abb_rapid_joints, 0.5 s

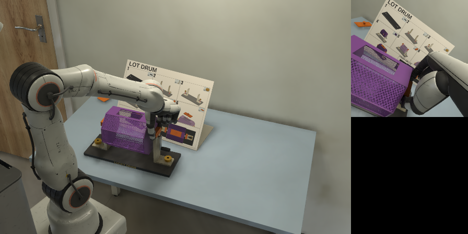R joints 10 -11 134 32 32 -59, 521 15 165, 1 9 -100, 98 20 3, 28, tips 21 33 176, 21 99 178, 9 64 89, -14 61 80, -31 59 72. Torso joints 414. Base. Camera -487 -734 1116, 68 45 -58, 56 -83 1
MoveAbsJ [9.9,-11.0,133.9,31.9,31.8,-59.1], vmax, fine, tool0;
g_MoveTo 27.8;
Set_thumb [20.6,32.5,176.5];
Set_index [21.3,99.4,177.9];
Set_middle [9.2,63.9,89.2];
Set_ring [-14.0,61.0,79.5];
Set_little [-31.4,59.2,72.3];
Set_torso [414.2];
Set_base [0.0,0.0,0.0];

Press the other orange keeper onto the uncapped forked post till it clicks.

MoveAbsJ [9.9,-10.7,134.2,32.6,31.4,-59.7], vmax, fine, tool0;
g_MoveTo 11.8;
Set_thumb [25.1,70.6,165.0];
Set_index [27.3,62.9,166.4];
Set_middle [9.2,63.9,90.2];
Set_ring [-14.6,61.2,79.9];
Set_little [-30.4,59.3,72.7];
